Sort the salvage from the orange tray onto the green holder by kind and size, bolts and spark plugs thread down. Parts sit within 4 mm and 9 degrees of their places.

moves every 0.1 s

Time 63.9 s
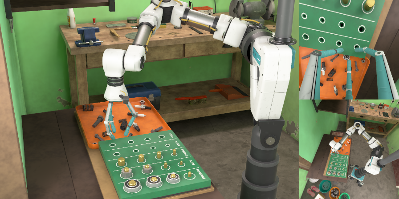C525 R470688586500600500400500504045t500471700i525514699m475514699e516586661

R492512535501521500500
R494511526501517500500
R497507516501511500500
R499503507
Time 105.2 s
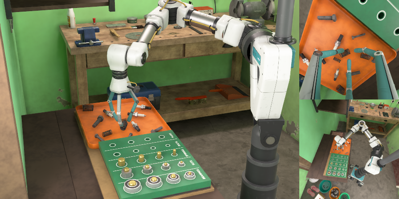C525 R473692618501600508408504461039t500474700i522513699m478513699e524593683

R501499499
hold
hold
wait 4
R501503499
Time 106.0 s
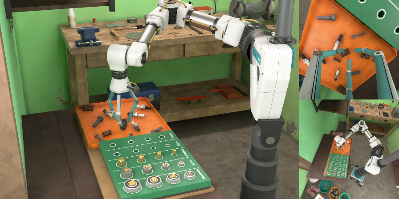C525 R473692618501600509408504462039t500474700i522513699m478513699e524593683

R501509499500501500500
R501516499
R501520499
R501518499
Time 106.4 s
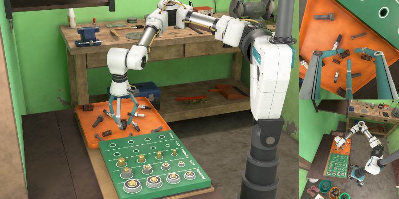C525 R473696618501600509407504463039t500474700i522513699m478513699e523595682

R501514499
hold
hold
hold
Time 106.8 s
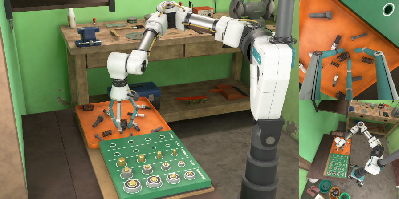C525 R473700618501600509407504463039t500474700i522513699m478513699e523597682

R501499499t500503500i498499500m502499500
Rt500509500i493496500m507496500
Rt500511500i490494500m510494500
Rt500503499i497498499m504498499
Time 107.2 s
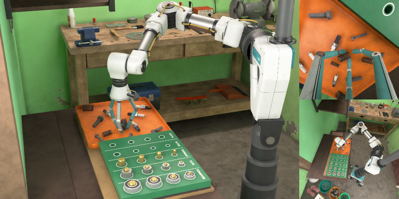C525 R473700618501600509407504463025t500481700i515508699m483511700e523597682

Rt500505497i494497497m508494496
Rt500507497i494497497m509492496
R501498499t500509498i493496498
R501494499m507491497
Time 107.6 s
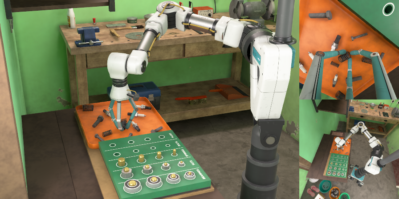C525 R473700618501600509407504463018t500482699i508505696m485512699e523597682

R501489499i499499500
R501482499t500507498m507490497e502489500
R501477499
R501480499
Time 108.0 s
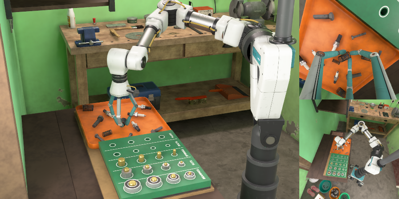C525 R473695618501600509407504463018t500482699i508504696m485512699e523594682

Rm506489497
hold
hold
hold
R502496496497500500500
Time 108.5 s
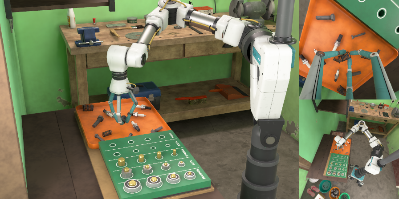C525 R473693618501600508407504463018t500482699i508504696m484511699e524593683

R503493494492499500500
R506489488485499501500
R508486483480499501500
R510484477476499501500
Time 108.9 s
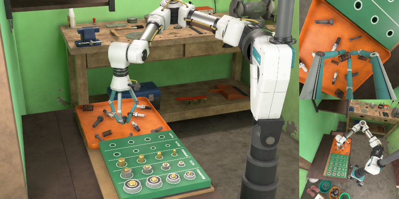C525 R474690614501600496408499462018t500482699i508504696m484511699e527594688

R511483472475499501500
R513484468475499501500
R514485465475499502500e518515523
R514486463475499502500m506489497e517515521
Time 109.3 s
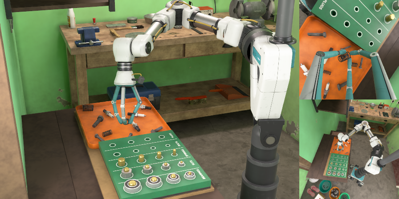C525 R478685603500595469408488463018t500482699i508504696m484511699e533599697

R514486461474499502500
R515488460474498501500
R515489459474498502500
R516491458474499502500
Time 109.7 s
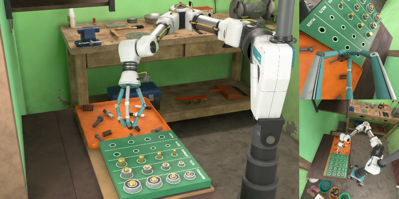C525 R482681589499583444409476466018t500482699i508504696m483511699e537604702

R516492458474499502500
R516494458474499502500e507528507
R516496458475499502500
R515497458475500502500
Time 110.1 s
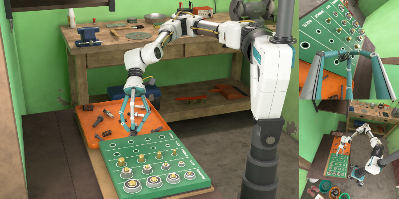C525 R487678574498564423410465474018t500482699i508504696m483510699e539613704

R515499459475500502500
R515502461474500502500
R514504462474499503500
R512507465474500503500
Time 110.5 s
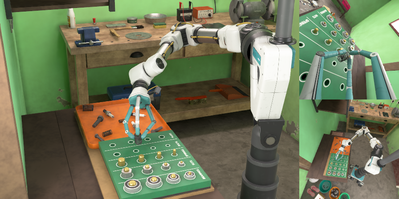C525 R491676561497540408411457484018t500482699i508504696m483510699e540627703

R511509469475500503500
R509511475478500502500
R507510482482500502500
R504507489488500501500
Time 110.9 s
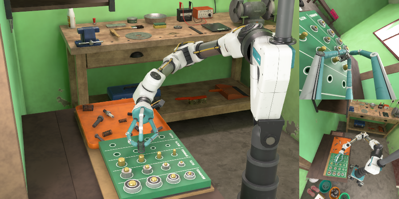C525 R494678552497516401412453495018t500482699i508504696m483510699e545650698

hold
hold
hold
hold
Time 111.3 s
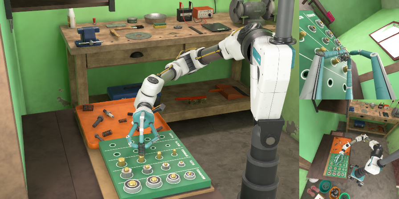C525 R494679551497510401412452498018t500482699i508504696m483510699e548656697

hold
R502501499500500503500
R502504499500500506500
R502506499
R501507499
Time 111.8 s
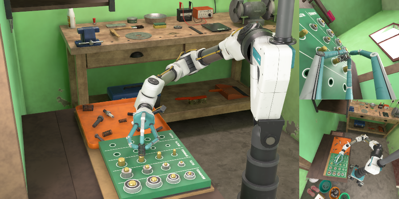C525 R494680551496510401414448498018t500482699i508504696m483510699e549657696

R501509498
R501510498
R501511498e504507498
R501511499t500505499m505492498e504506498
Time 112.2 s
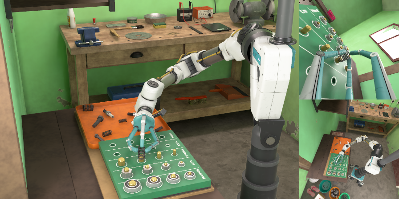C525 R494683550496510401415447498018t500482699i508504696m483510699e550659695

Rt500502499m502497499e503504499
R501505499t500499500m499500500
R501501499t500499500i501501500m499501500
Rt500498500i502501500m499501500
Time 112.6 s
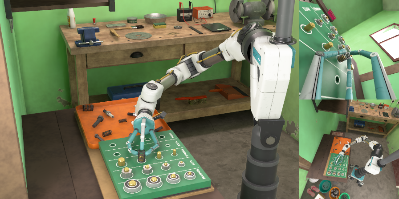C525 R494686550496510401415447498021t500480699i508505696m482512699e550660695

Rt500498500i503502500m498501500
Rt500494500i508504501m495502500
Ri510506502
Ri510506502m498501500
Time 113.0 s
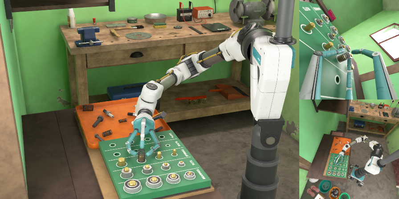C525 R494686550496510401415447498034t500475699i516509697m477514699e550660695

Ri506504502
Ri504502501
Ri502501501
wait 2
R501495506
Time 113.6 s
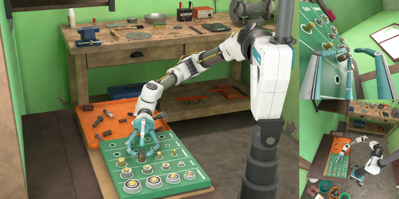C525 R494686550496510401415447498040t500474699i523513699m477514699e550660695

R502492513
R501490516503501498500
R500489514506501495500
R496488515511501491500
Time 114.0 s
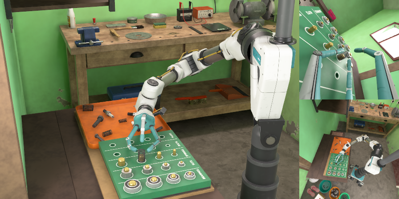C525 R494683555496512401414449497040t500474699i523513699m477514699e551657698

R494488518516502487500t500502500i498499500m502498500e483441519
R492488525519504485500t500504500i496498500m504497500e483432519
R491488530520505485500t500504500i496498500m504497500e488433518
R490490534520506485500i496498499m504498499e494439516
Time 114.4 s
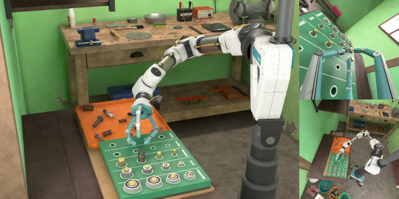C525 R492681562496530405407463492032t500478699i520511699m480511699e546637704

R488492536520506485500t500507498i491495497m509495497e497447512
R488494537520507485500t500501500i499499500m502499500e500453510
R487495539520508485500t500504499i495497499m505497499e501460507
R487497540520509485500t500497502i504502502m495503502e502465506
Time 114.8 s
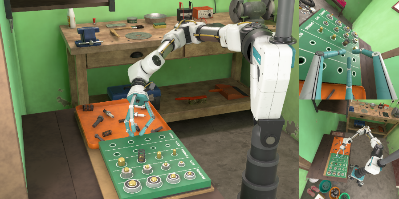C525 R488681575496551414402481493022t500481699i515509698m486508698e545621708

R486498542520509486500t500498501m496502501e502470504
R486499542520510487500e502472503
R486500543520511488500
R486501542520511488500
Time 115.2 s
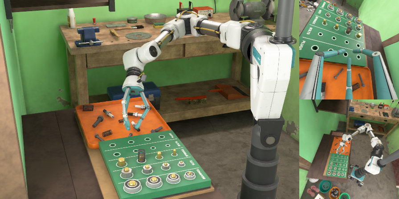C525 R483682590497568427400497501028t500479700i518510699m482510699e545612709

R486502543521512489500
R485503542521512489500
R486504541521513490500
R486505540520514491500e494481494
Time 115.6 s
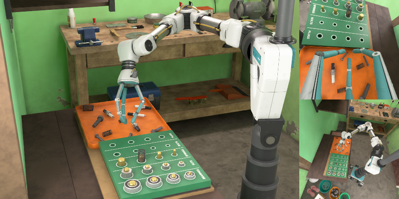C525 R478684605498583445401507515028t500479700i518510700m482510699e544605708

R487506539520514492500
R487507538520514493500
R488508536521514493500
R488508534521515494500
